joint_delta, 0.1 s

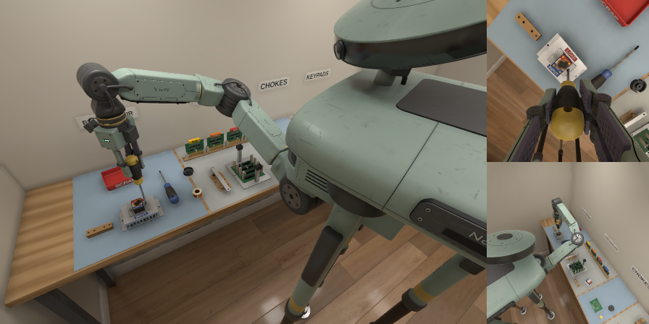R joints 13 109 -72 92 -70 107 51, 628 290 206, 0 0 -100, 55 -84 0, 31. Torso joints 592. Base. Camera 66 419 637, 53 -56 -64, -71 -70 3

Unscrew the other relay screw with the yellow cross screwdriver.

R502500501507496497223469 B500500500
